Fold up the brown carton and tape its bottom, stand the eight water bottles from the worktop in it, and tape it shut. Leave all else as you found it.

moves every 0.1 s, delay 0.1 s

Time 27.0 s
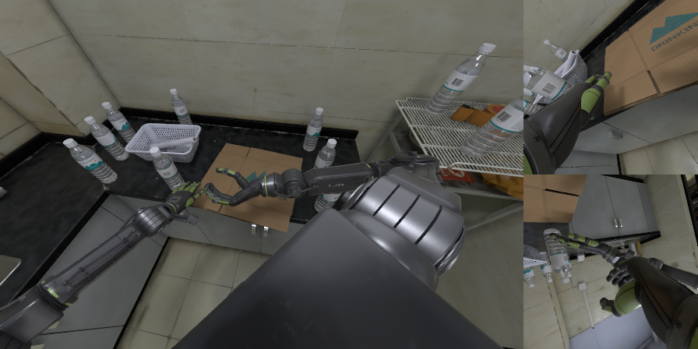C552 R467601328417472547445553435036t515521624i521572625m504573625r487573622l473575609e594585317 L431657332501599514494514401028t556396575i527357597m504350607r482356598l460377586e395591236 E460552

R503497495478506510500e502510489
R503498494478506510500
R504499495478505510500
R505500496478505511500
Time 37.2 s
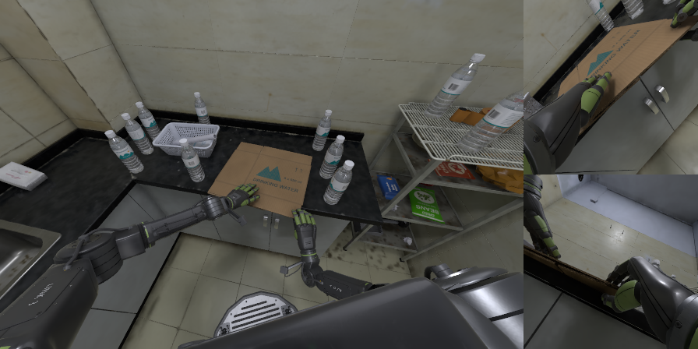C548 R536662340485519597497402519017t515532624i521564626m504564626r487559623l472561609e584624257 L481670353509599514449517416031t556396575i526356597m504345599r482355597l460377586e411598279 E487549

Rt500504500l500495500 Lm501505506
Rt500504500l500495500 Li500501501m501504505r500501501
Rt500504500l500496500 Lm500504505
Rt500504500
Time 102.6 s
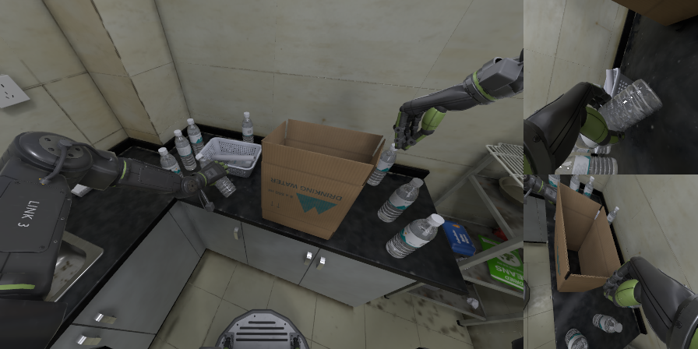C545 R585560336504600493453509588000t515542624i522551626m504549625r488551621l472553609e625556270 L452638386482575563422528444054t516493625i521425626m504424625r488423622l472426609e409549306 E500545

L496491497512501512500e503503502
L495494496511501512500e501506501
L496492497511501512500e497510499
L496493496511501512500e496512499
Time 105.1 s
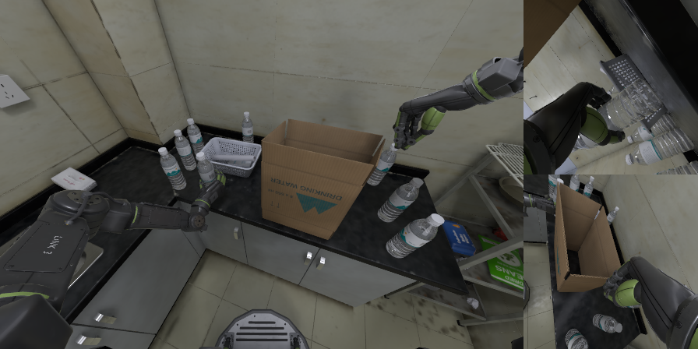C545 R585560337504600493453509588000t515542624i522551626m504549625r488551621l472553609e625556270 L444640384459501591409500459054t516493624i521425626m504424625r488423622l472426609e404579299 E500545

L499503499e501508497
L499504499e501508497
L499503499e501508497
L500503499t495476497i500513498e501508497
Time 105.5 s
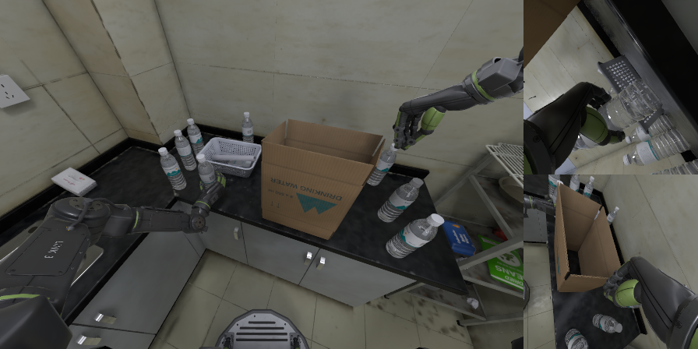C545 R585560337505600493453509588000t515542624i522551626m504549625r488551621l472553609e625556270 L444643384459500591409500459054t516493624i521425626m504424625r488423622l472426609e404583297 E500545

L500503499
L500503499
L499503498
L499497499
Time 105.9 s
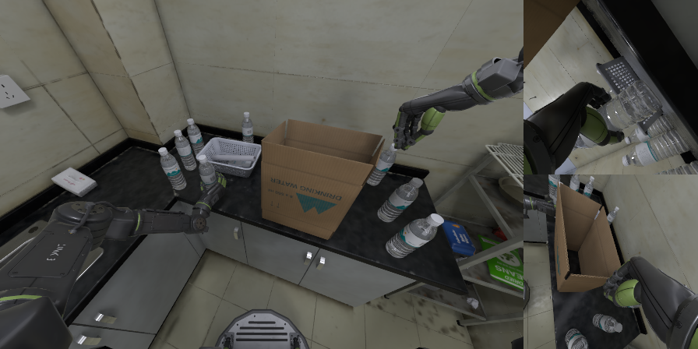C545 R585560337504600493453509588000t515542624i522551626m504549625r488551621l472553609e625556270 L444644384459500591409501459054t514493624i521425626m504424625r488423622l472425609e404584297 E500545

hold
hold
hold
Lt498476497l499502500
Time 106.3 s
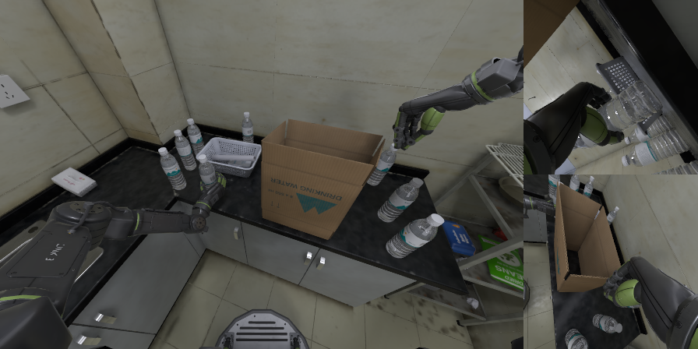C545 R585560337505600493453509588000t515542624i522551626m504549625r488551621l472553609e625556270 L444643384459501591409500459054t514493624i521425626m504424625r488423622l472425609e404584297 E500545

hold
L499499498t499486499i500507499m500503499r500502500l500501500
Lt500499500i500501500m500501500r500501500l501500500
Lt499502500i500498500m500498500r500498500l500498500
Lt499503500i500496500m500496500r500496500l500496500
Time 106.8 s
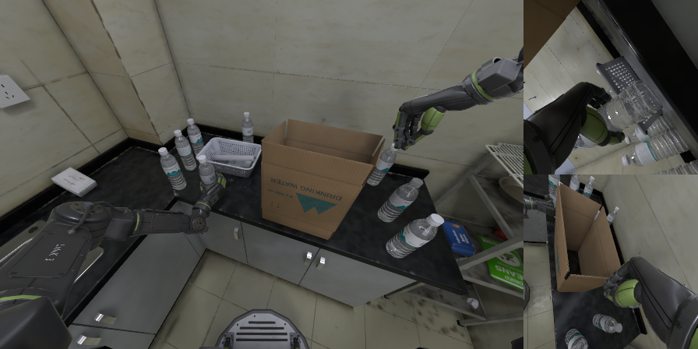C545 R585560337504600493453509588000t515542624i522551626m504549625r488551621l472553609e625556270 L444643384459500591409500459057t515495624i521424626m504423626r488422622l473425609e404584297 E500545

Lt499507500i500486500m500487500r500487500l500488500
Lt500514500i500477499m500480500r500481499l497478496
Lt501508500i500483499r500485499l500482495
Lt501501500i499493499l501491497
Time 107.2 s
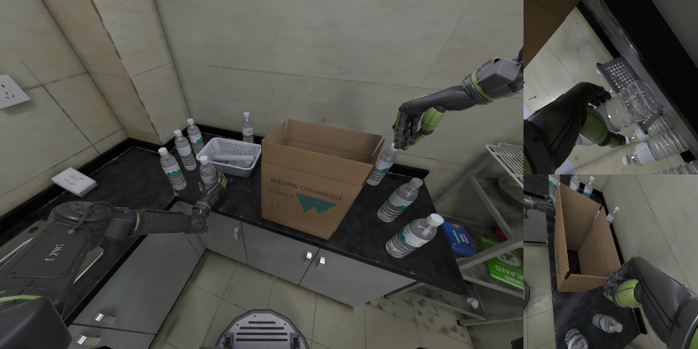C545 R585560337504600493453509588000t515542624i522551626m504549625r488551621l472553609e625556270 L444643384459500591409500459086t514506624i522404626m504406626r488406622l471406607e404584297 E500545

Ll501498499
L500500499
hold
hold
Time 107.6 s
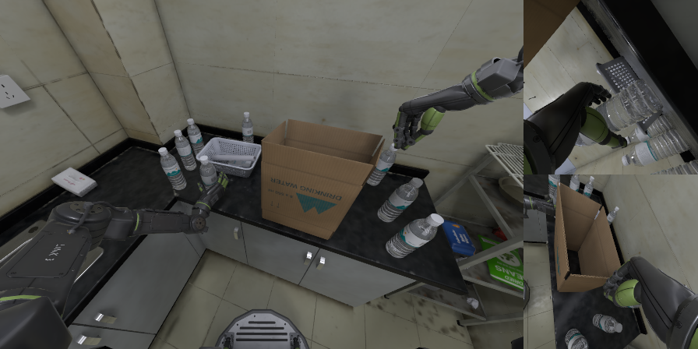C545 R585560337504600493453509588000t515542624i522551626m504549625r488551621l472553609e625556270 L444644384459500591409500459088t515504624i521402625m504402626r488402621l472402606e404584297 E500545

hold
hold
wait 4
L500499498
L500499495
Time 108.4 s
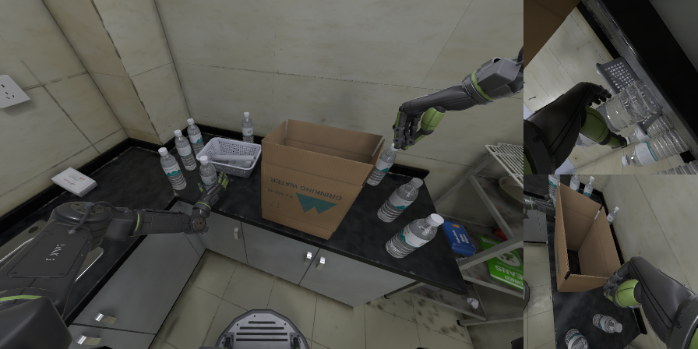C545 R585560337504600493453509588000t515542624i522551626m504549625r488551621l472553609e625556270 L444644384459500591409500459088t515504624i521402625m504402626r488402621l472402606e404584297 E500545

L501499491
L503498486
L505497481
L508495477
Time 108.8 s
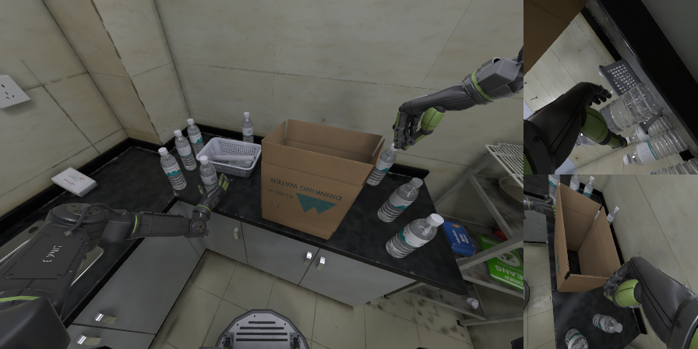C545 R585560337504600493453509588000t515542624i522551626m504549625r488551621l472553609e625556270 L445643379459501591409500459088t515504624i521402625m504402626r488402621l472402606e402584295 E500545

L510494475
L510494474e496499497
L509495476
L507495483
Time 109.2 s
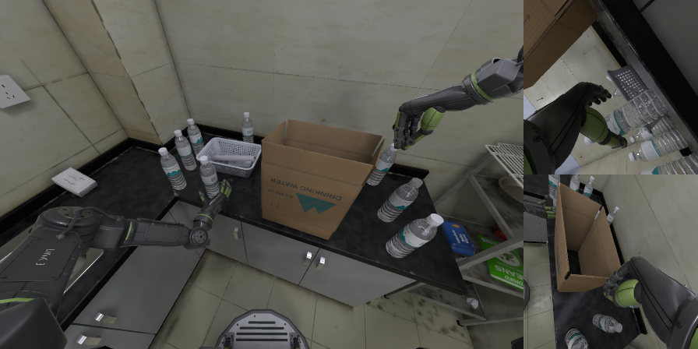C545 R585560337504600493453509588000t515542624i522551626m504549625r488551621l472553609e625556270 L450641368459501591409500459088t515504624i521402625m504402626r488402621l472402606e399584294 E500545

L504497490
hold
L500499498
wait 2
L499499499
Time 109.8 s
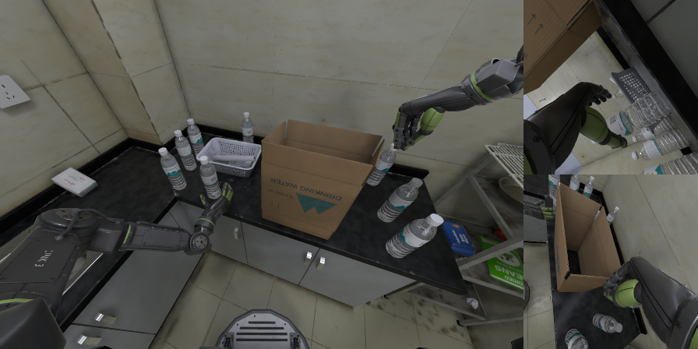C545 R585560337504600493453509588000t515542624i522551626m504549625r488551621l472553609e625556270 L451641366459500591409500459088t515504624i521402625m504402626r488402621l472402606e399584293 E500545

hold
L499500499
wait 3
L501493496t500495500i500506500m500504500r500506500l500505502
L504485493
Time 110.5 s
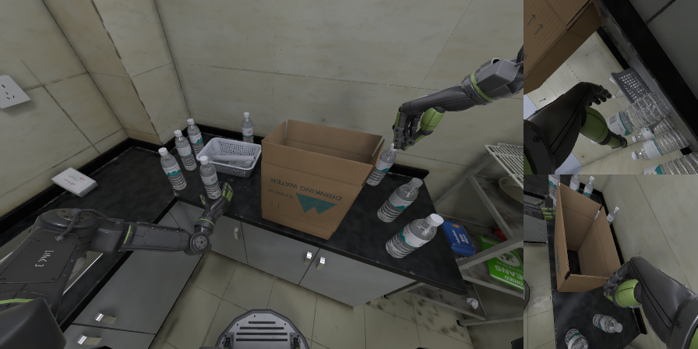C545 R585560337504600493453509588000t515542624i522551626m504549625r488551621l472553609e625556270 L451641365459500591409500459087t515504624i521402625m504402626r488402621l472403606e399584293 E500545

L507474491500501499500t500495500i500506500m500505500r500506500l500505502
L511466493499503498500t500496500i500506500m500505500r500506500l500506501e492482502
L516463504499505497500t500495500i500506500m500505500r500506500l500505500
L521464517498507495500i500506500m500505500r500505500l499502500
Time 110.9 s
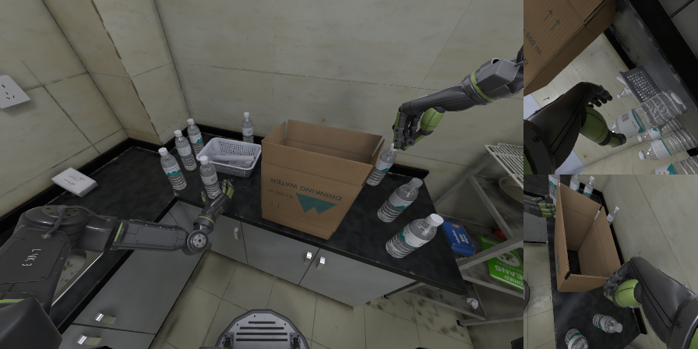C545 R585560337504600493453509588000t515542624i522551626m504549625r488551621l472553609e625556270 L456629363462502592408502462073t515497624i521411625m504408625r488411621l473414610e395577294 E500545

L525465528498509494500t500496500i500506500m500505500r500505500l499498499
L527466535497511493500t500496500i500506500m500505500r500505500l499497498
L528468537496512492500t500496500i500505500m500505500r500505500l499497498
L529467536495512492500t500495500i501505500m500505500r500505500l499492498
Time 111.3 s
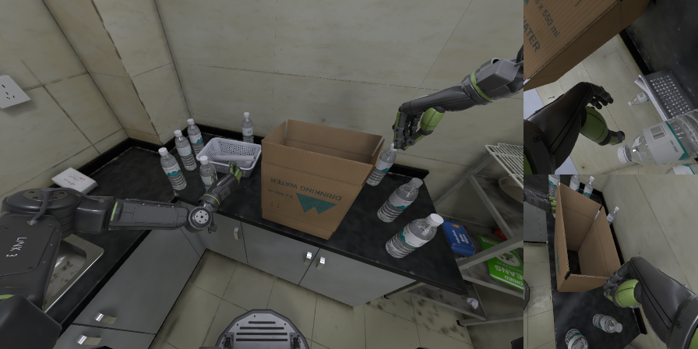C545 R585560337504600493453509588000t515542624i522551626m504549625r488551621l472553609e625556270 L467615376475509597404509475061t515492624i520419625m504415626r488417621l474418611e398569298 E500545

L531465535494513492500t500495500i501505500m500505500r500505500
L532465533492513492500t500495500i500505500m500505500r500505500
L532465532490514493500t500495500i500504500m500505500r500505500
L533464530489514494500t500496500i500504500m500505500r500505500
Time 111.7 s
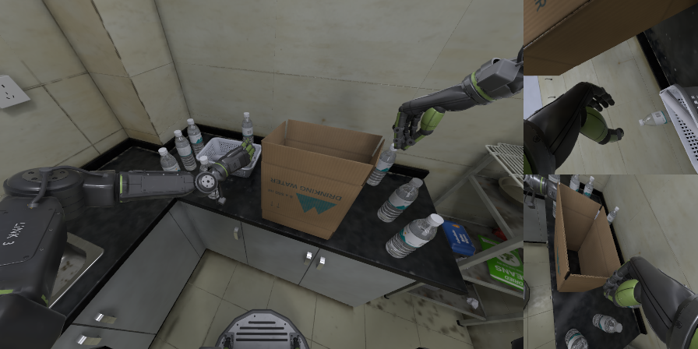C545 R585560337504600493453509588000t515542624i522551626m504549625r488551621l472553609e625556270 L482602392495521598402519491049t515487624i521425625m504421626r488424621l473410609e405561304 E500545

L533462529487514495500t500496500i500504500m500505500r500505500
L532462526485513496500t500496500i500504500m500506500r499504500
L530462522482512497500t500496500i500504500m500506500r499504500
L527463516480510499500t500496500i500504500m500506500r500504500
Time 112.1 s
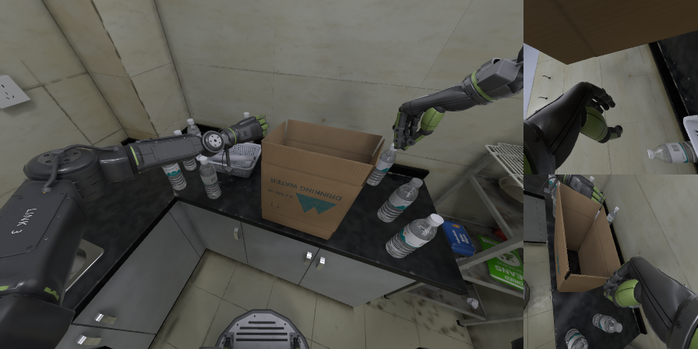C545 R585560337505600493453509588000t515542624i522551626m504549625r488551621l472553609e625556270 L497586405516541590403526506038t515482625i521430625m504428626r487430621l473410609e417556310 E500545

L522464509478508500500t500496500i500504500m500506500r500504500
L518466503477506502500t500496500i500504500m500506500r500505500
L513471496477503503500t500496500i500504500m500506500r500504500
L508473491477501504500t500495500i500504500m500506500r500505500
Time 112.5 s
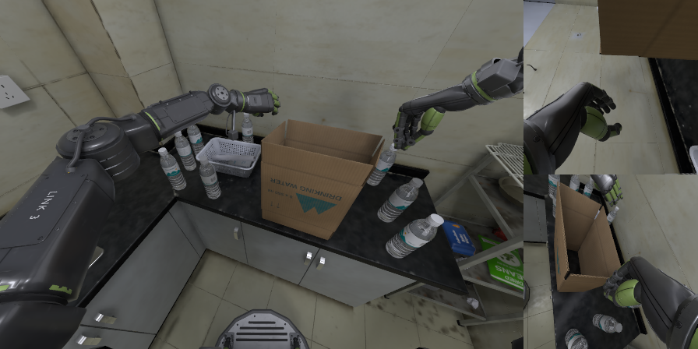C545 R585560337505600493453509588000t515542624i522551626m504549625r488551621l472553609e625556270 L507573408524568569404527507026t515477625i521435625m504436626r487435621l472410609e435544314 E500545

L503476485478498506500t500495500i500504500m500506500r500505500e542481500
L500478479478496507500t499495500i500504500m500506500r500505500e538483498
L496482474478494507500t499495500i500504500m500506500r500505500e528481496
L494484470478493507500t500495500i500505500m500506500r500505500
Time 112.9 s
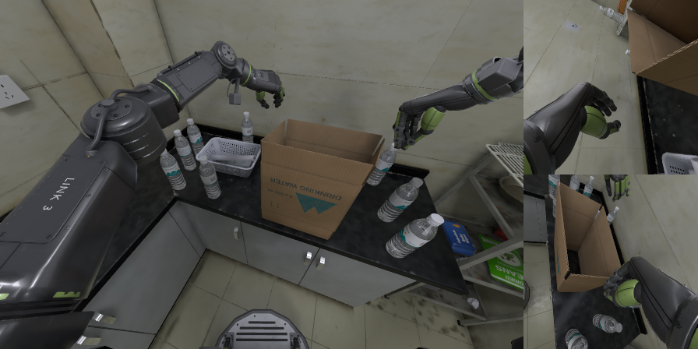C545 R585560337504600493453509588000t515542624i522551626m504549625r488551621l472553609e625556270 L509564401516589543402519496014t515471625i521440625m504444626r488441621l472410609e449535313 E500545

L492488464479492508500t500495500i500505500m500505499r500505500
L491491459480491508500t500495500i500505500r500505500
L488495456481490508500t500495500i500505500r500504500
L488499456483490508500t500495500i500504500
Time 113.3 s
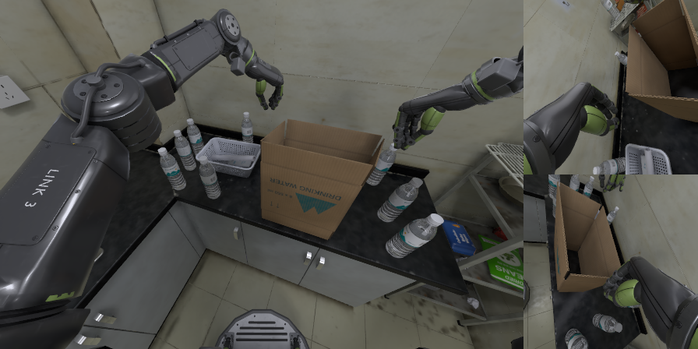C545 R585560337504600493453509588000t515542624i522551626m504549625r488551621l472553609e625556270 L505560384501599515402504480002t515465625i521446626m504449625r488447622l472410609e443526310 E500545

L491501465487492506500t500495500e485485493
L495501475491494504500t500495500
L498499487t500495498i500504499m500501500
L499499495t502481492i499511496m500505498l500501500
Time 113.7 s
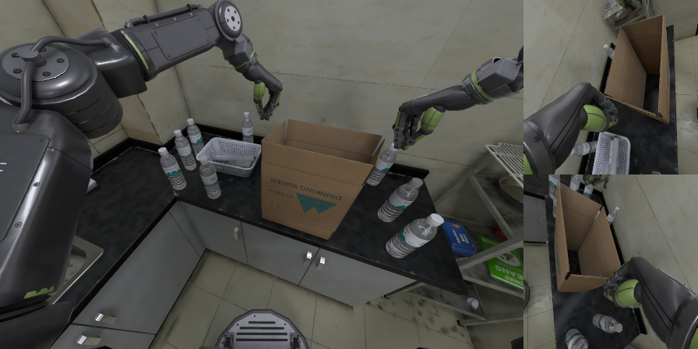C545 R585560337504600493453509588000t515542624i522551626m504549625r488551621l472553609e625556270 L502560371492600498405491469000t515460625i521448626m504449625r488449622l472410609e437520308 E500545

L498499499499500500500t503476489i498514494m500506497
L498499499t502486494i498509496m500503498
Lt501497499i500504498m501500500l500501500
Lt501500500i501503499
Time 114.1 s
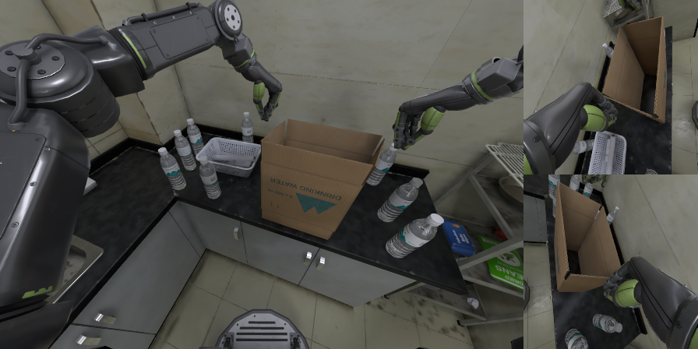C545 R585560337504600493453509588000t515542624i522551626m504549625r488551621l472553609e625556270 L502560371491600497405491469000t514456623i520449626m504451624r488449622l472411609e437521308 E500545

L499499498
L499499498i500502499l500501500
L499499498m499501500
R498499498
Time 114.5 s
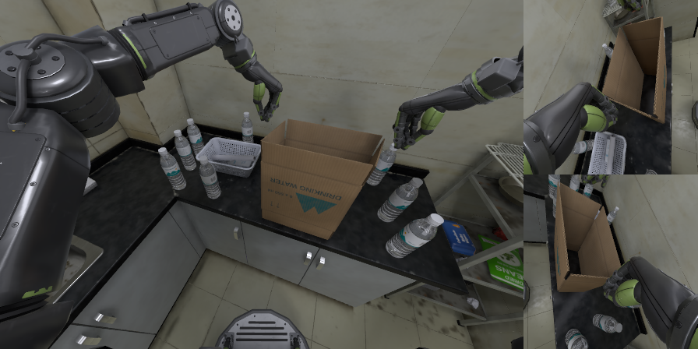C545 R585560337504600493453509588000t515542624i522551626m504549625r488551621l472553609e625556270 L502560371491600497405491469000t515458624i522448626m504450625r488449622l472413609e437521308 E500545

Lm500501500l500501500
hold
R499498499
R499501498 L499501497l500501500
R498505498 L499506496i499503499
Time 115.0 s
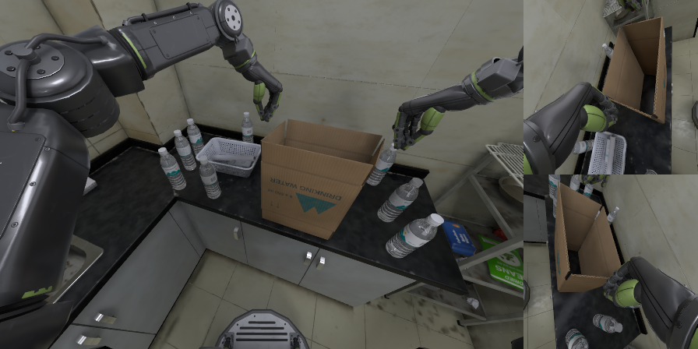C545 R585560337504600493453509588000t515542624i522551626m504549625r488551621l472553609e625556270 L502560370492600497405491469000t515458624i522448626m504450625r488449622l472414609e437521308 E500545

R497511498 L500512495501500500500
R497517498 L501518495
R495520498 L503520495
R493518500 L505518495l500501500
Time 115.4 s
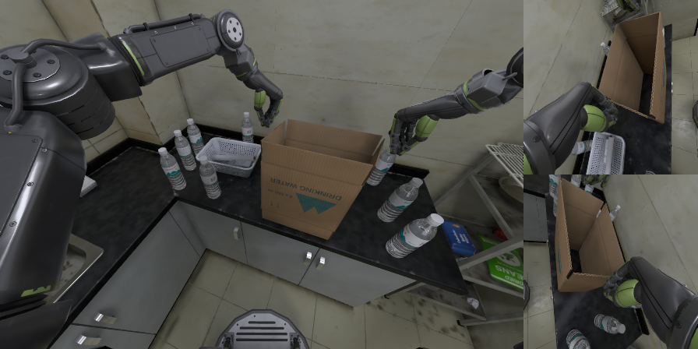C545 R584566336505600493453509588000t515542624i522551626m504549625r488551621l472553609e626559267 L503566369491600498405491469000t514458624i521448626m504450625r488449622l472415609e434523309 E500545

R490513502 L508513495
R486506504 L511507494
R483502505 L514503492e510498501
R482501505 L516501491e511497500
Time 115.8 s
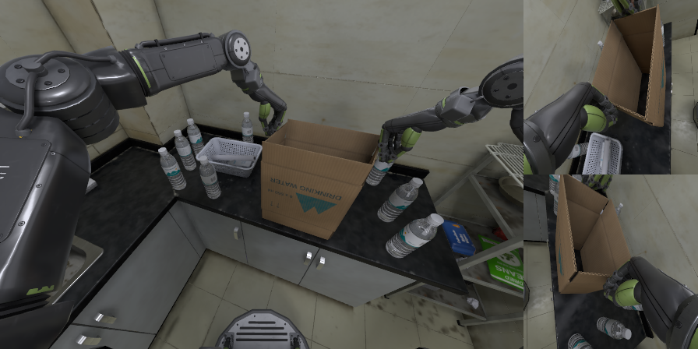C545 R580571338505600493453509588000t515542624i522551626m504549625r488551621l472553609e625560269 L507572367491600498405491469000t514459624i521450625m504451625r488449622l472416609e436524309 E500545

R481502505 L518502490t501498499i500501500e512498500
R480504505i499497499 L518503490
R480506505i499497499 L518505490
R481507504 L517507490t501496498
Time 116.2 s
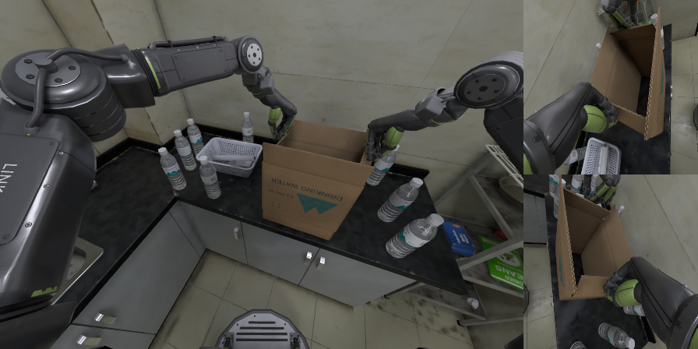C545 R573573341505600493454509588000t514540624i521548625m504549625r488551621l472553609e622562274 L514573364491600498405491469000t514461624i521453624m504451625r488449622l472416609e439523309 E500545

R482510504 L517510490i501497501
R483512505i501501500 L516513492i501496501
R486514505t501505498 L513515494t501496499
R487516506500500501500 L511516495
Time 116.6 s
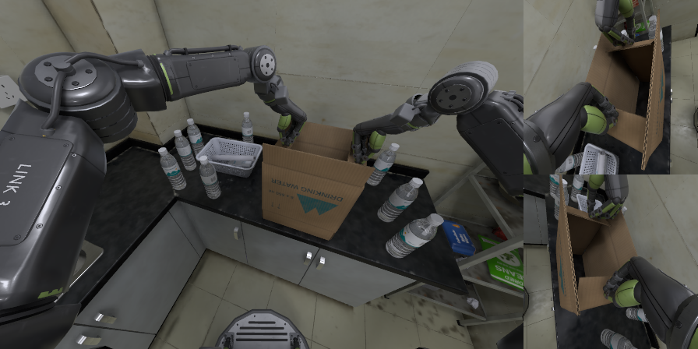C545 R567577343505600493453509588000t514539624i521547624m504549625r488551621l472553609e620564278 L521577362491600498405491469000t513461624i521453624m504451625r488449622l472416609e443525310 E500545

R490518505i500502501 L509518497
R492519504t501504499 L506519499t501497499e508508503
R495520502 L503520499t502490497i500504499m500500499l500501500e505507502
R498520500 L500520499t504473488i499513494m500505497l500502500
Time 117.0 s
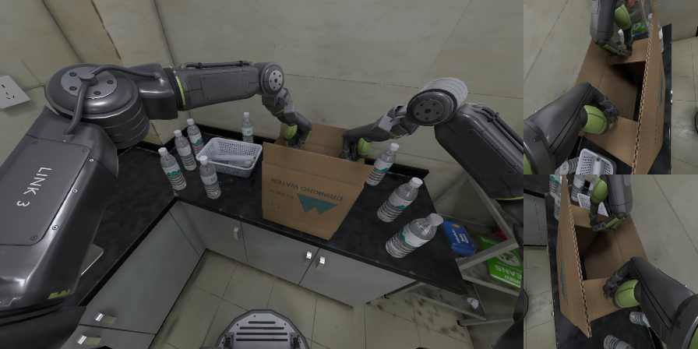C545 R563584346504600493453508588000t513540624i521550625m504548624r488551621l472553609e619567279 L524585361491600498405491469000t514460623i522450625m504452624r488449622l472416609e446528312 E500545

R501520497t503519492i499491496m501498499 L496519498t507461477i497521489m501509495l500503500
R502520494t505534482i498482491m501493496 L493518497t506462476i495520489m501510495l500503500
R504519490t507540474i498478487m501489493 L490517497t505469479i495517491m500511494l500503500
R506518489t507536477i498479488r501497499 L488516496t506469479i496519490l500503500
